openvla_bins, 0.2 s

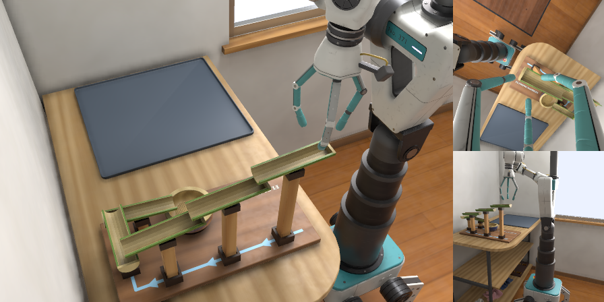R 186 -40 878, -3 71 70, -92 25 -29, 67, tips 0 -41 200, 34 20 200, -34 20 200. Base. Camera 1726, 0 -70 -71

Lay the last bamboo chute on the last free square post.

116 102 131 128 128 128 98 128 128 128 128 128 128 128 128 128 128 128 128
